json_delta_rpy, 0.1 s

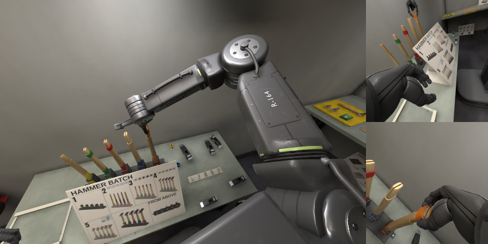R 531 -38 367, 1 -4 -100, 100 -4 1, 28, tips 12 16 104, 19 54 105, 5 58 105, -8 36 47, -18 35 43. L 341 443 236, -34 -18 -92, -57 82 4, 23, tips 13 -21 105, 20 -58 105, 5 -57 105, -8 -34 55, -18 -33 49. Base. Head -25 44. Camera 128 -33 762, 65 -31 -70, -43 -90 0

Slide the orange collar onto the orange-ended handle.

{"right": {"position": {"x": -0.2, "y": 0.1, "z": -2.5}, "grip": 0.16}}
